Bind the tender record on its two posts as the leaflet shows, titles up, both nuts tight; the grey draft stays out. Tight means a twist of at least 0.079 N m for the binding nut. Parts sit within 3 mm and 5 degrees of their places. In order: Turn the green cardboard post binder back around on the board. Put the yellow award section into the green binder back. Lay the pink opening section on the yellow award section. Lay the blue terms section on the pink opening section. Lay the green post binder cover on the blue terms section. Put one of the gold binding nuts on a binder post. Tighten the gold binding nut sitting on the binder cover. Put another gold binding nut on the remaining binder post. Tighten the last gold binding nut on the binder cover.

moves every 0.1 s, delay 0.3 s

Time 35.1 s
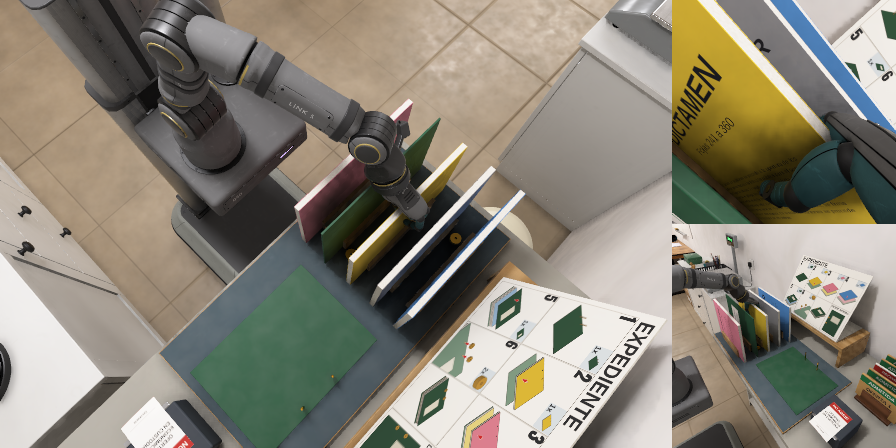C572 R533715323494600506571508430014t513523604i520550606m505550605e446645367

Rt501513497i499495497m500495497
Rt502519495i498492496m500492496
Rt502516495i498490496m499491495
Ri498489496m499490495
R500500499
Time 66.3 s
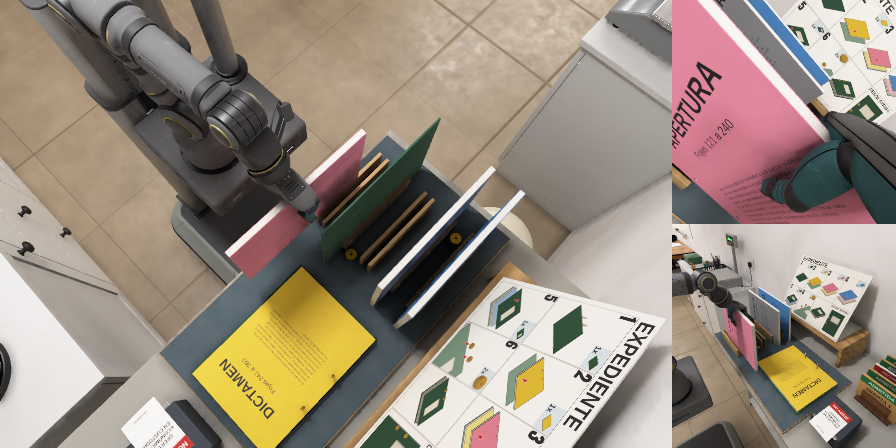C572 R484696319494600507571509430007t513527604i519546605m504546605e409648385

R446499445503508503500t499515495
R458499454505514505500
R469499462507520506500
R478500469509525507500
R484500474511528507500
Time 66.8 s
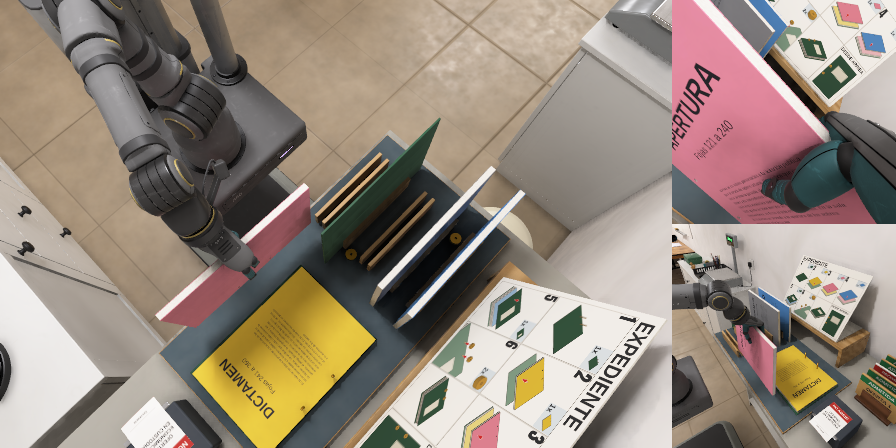C572 R460697294493599510567512427007t512527604i519546605m504546605e412646378

R487500476512530507500
R488500477513530506500
R489500478514530506500
R488501479515530504500
R489502481515530503500
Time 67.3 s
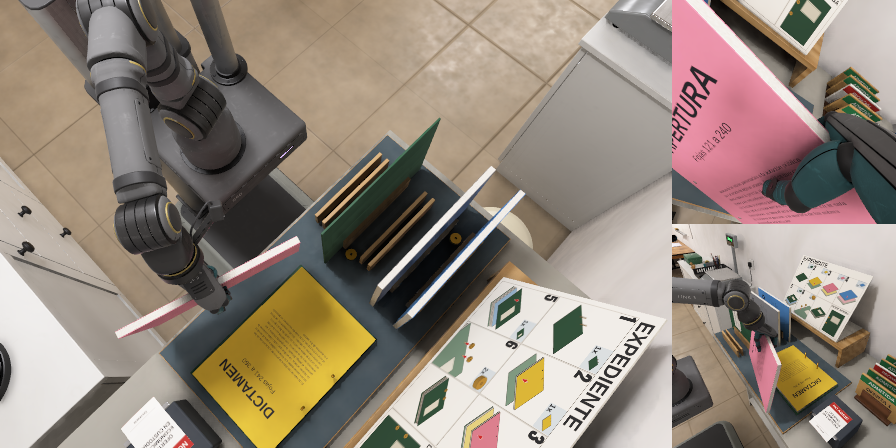C572 R453697285491596525540527412007t511526604i519546605m504546605e425643372

R490504482515530502500
R491505485515530500500
R493507488515530499500
R494508490515530497500
R494508492515530497500
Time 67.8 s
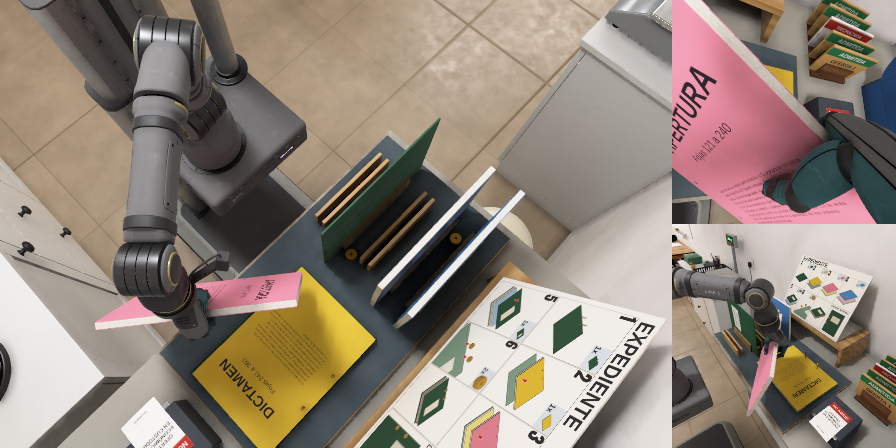C572 R449698278502588547500547412007t511527604i519546605m504547605e446647357

R494509493515530496500
R494509494514530495500e506518471
R494509495514530493500
R494509495513530492500t501514495i499490495
R494509495513530490500
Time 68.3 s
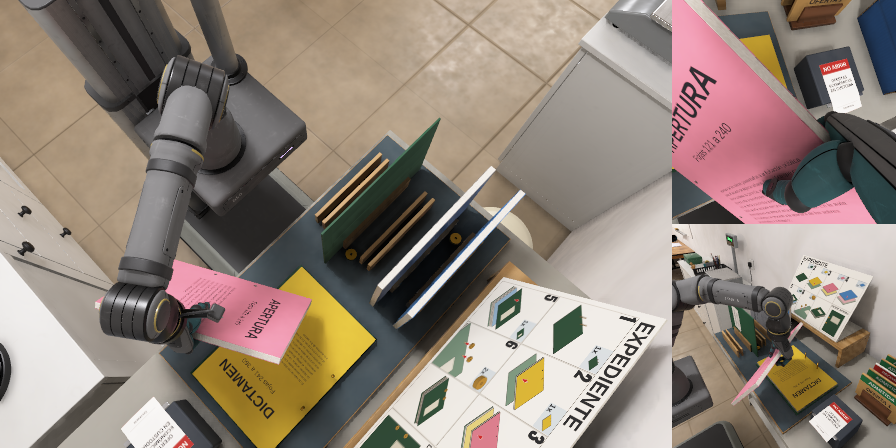C572 R448701275523579557473561426007t511527604i519546605m504547605e451653348

R494509495512530490500
R495509497511530489500
R496510498510530489500
R498511499509530488500
R499513500508530487500
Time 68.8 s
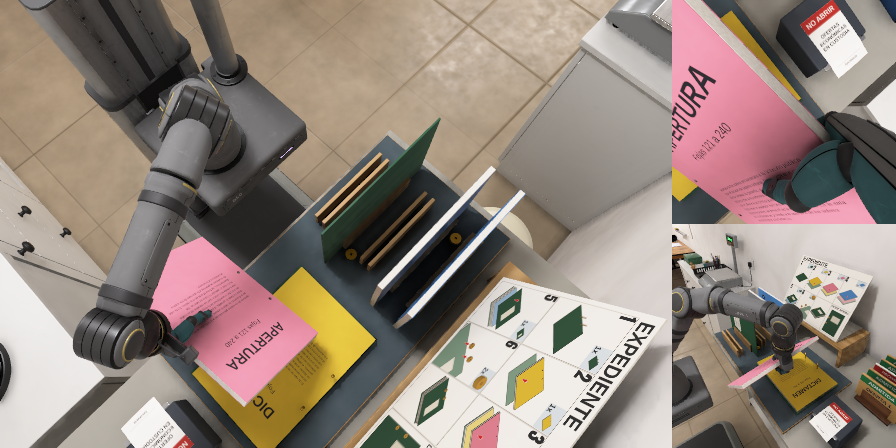C572 R447705273556564553455577455006t512527604i521546605m505547605e450659338

R500513501507530486500
R501514503506530486500
R502514503505531486500
R503515504503531486500e500491513
R503514504502531486500e500489516
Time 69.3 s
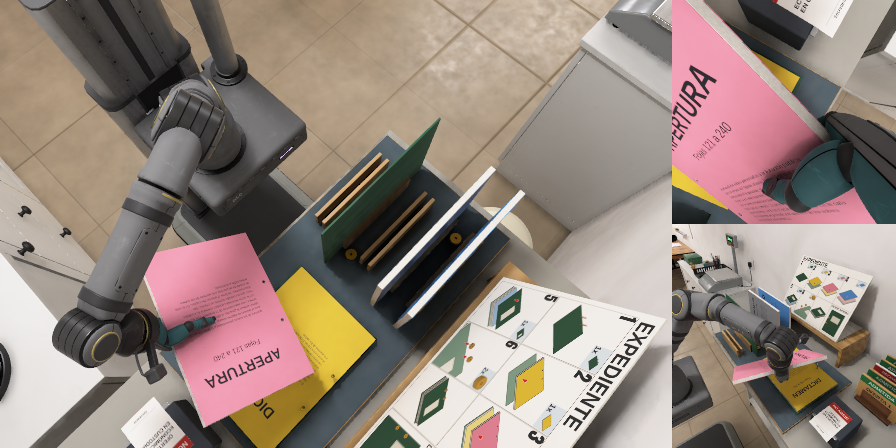C572 R447709272580549535455587479007t512527604i521546605m505547605e448658337

R504515504501531486500
R506514503500530486500t502513495i497489495
R509515501499531486500
R517515497498531487500
R524516493497531489500
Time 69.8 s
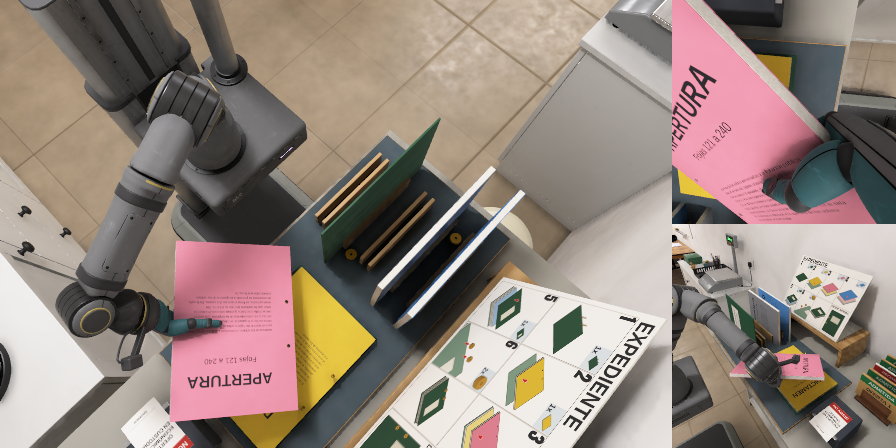C572 R449715273594533501467594498007t512527603i521547605m505547605e448655343

R533516489496531490500
R539516487495532492500
R540516488495530493500
R537516491495528494500
R530515496496524495500
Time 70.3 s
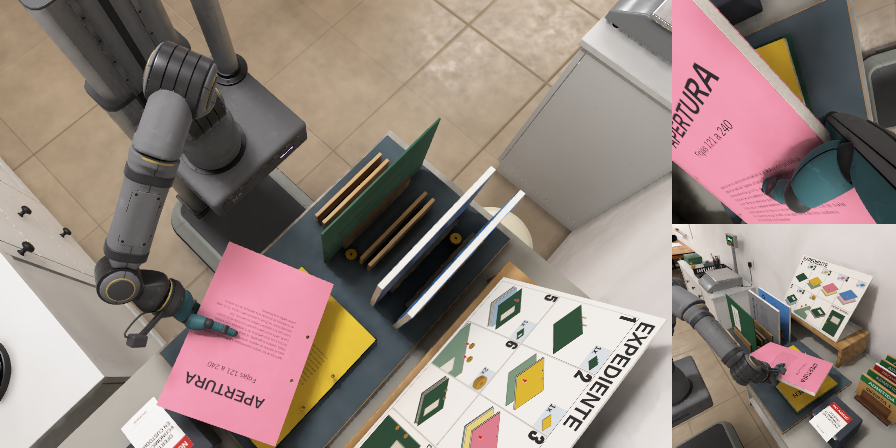C572 R457720269591517462483598505007t513527603i520547605m505547605e447650351

R523514500497519496500
R515511503498514497500
R509508504499509498500
hold
hold
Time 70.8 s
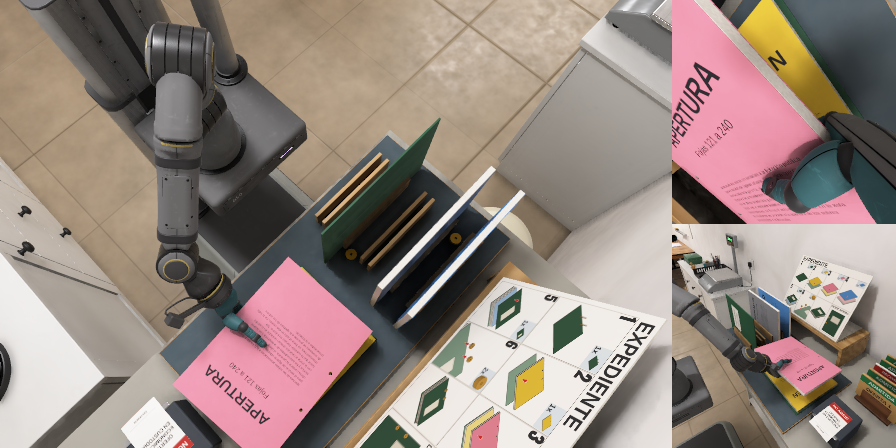C572 R468726266575509434492600504007t513527603i520547605m505547605e447647359

hold
hold
R500499500499500499500
hold
Rt500513496i497488495
hold
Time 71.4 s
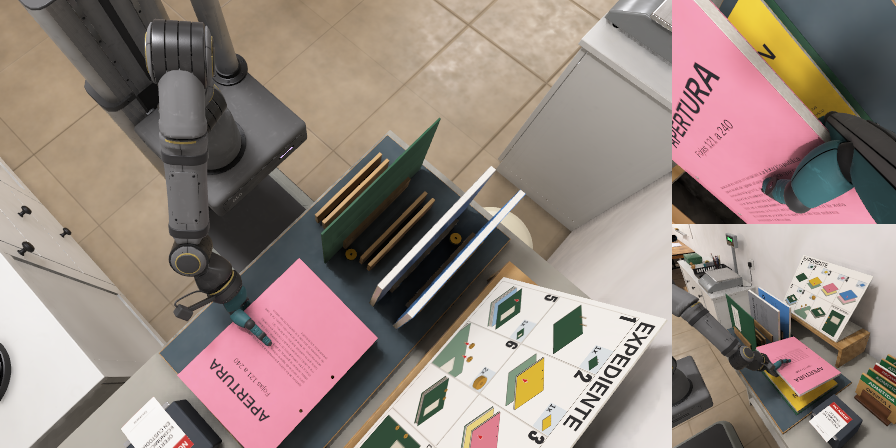C572 R470728267571508430493600504007t513527603i520547605m505547605e447647360

hold
hold
hold
R500498500
hold
R500497500
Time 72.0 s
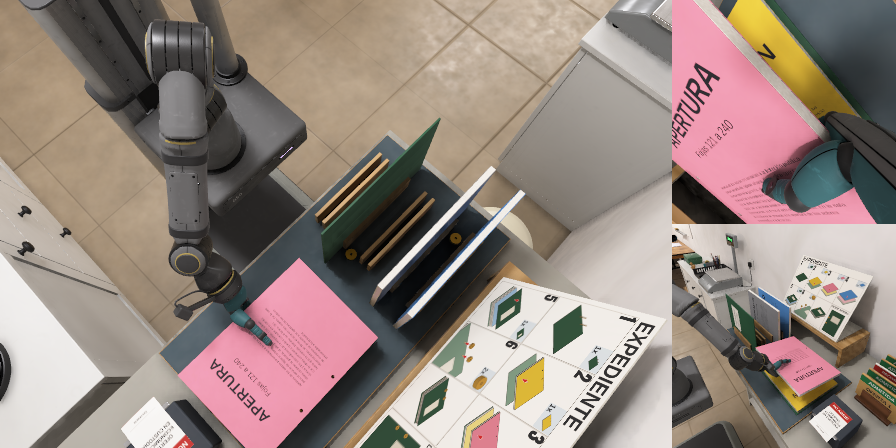C572 R470728267571507430494600504007t512527604i520547605m504547605e447647360

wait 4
R500501500499500499500
R500504500499500497500
R500508500499501497500
R500511500499501497500
R500510500e513506492
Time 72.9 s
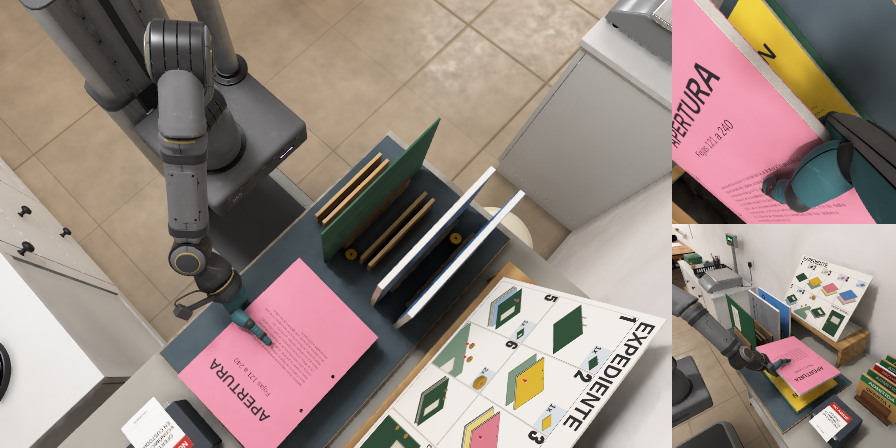C572 R470728267571507430494600504007t512527604i520547605m504547605e446647360

R500508500
R500506500
R500505500
R500505500
R500505500
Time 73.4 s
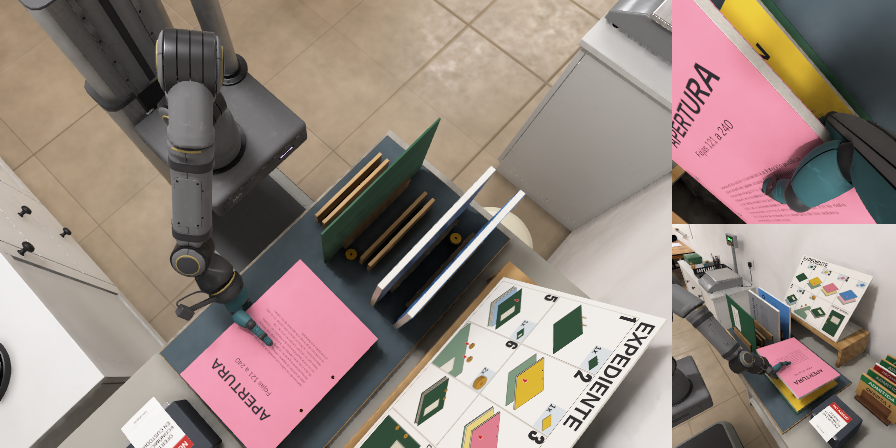C572 R470731267570505429496600503007t512527604i520547605m504547605e450649357

hold
hold
hold
hold
R500502500502500501500t501512496i497487494m500489494
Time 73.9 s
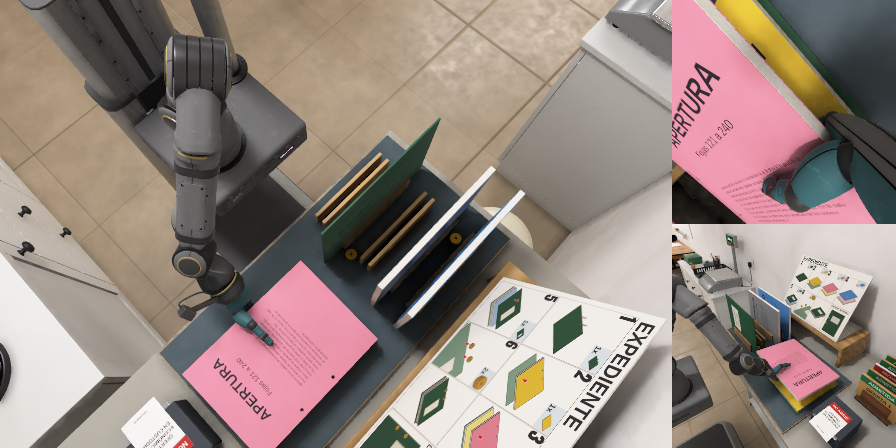C572 R470734267570505429496600503007t512527604i520547605m504547605e453650356

R500505500503500503500
R500505500505500504500
R500503500506500505500i499488495m499491495
hold
R500500500503500503500t501515495i500490496
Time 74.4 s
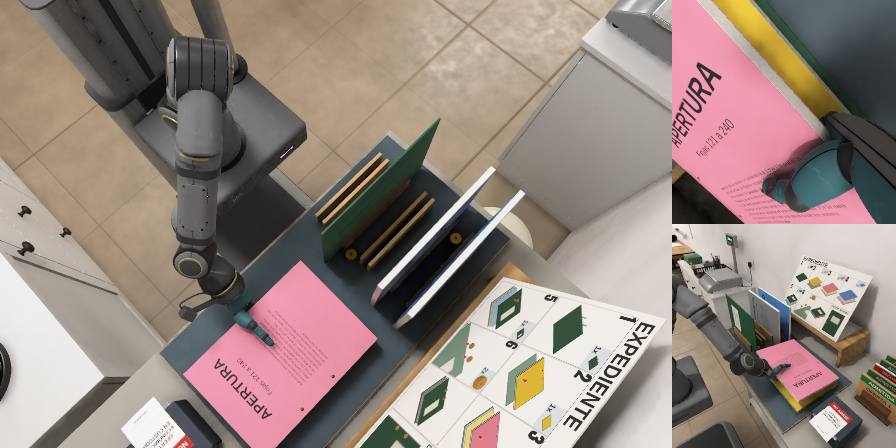C572 R470735267570507429495600505006t512527604i518547605m505547604e453650355

hold
hold
hold
Ri497490495
R500501500501500501500t500512496i498492496m500494497
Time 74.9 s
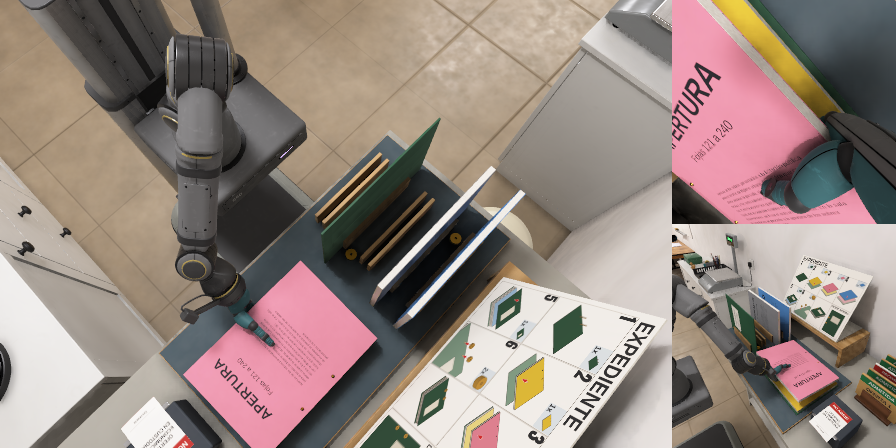C572 R470736267570513430491599509007t512526604i520545605m505545604e453650356

R499501500502500502500t500504499i500497499m500498499
R498501501t500499500i501501500m500501500
R496501504502500502500t500499500i501502500
R493500507t500498500i500502500m500502500
R491500509501500502500t500499500
R489500511502500502500t500501500
R489500511504499504500i499497499m500497498
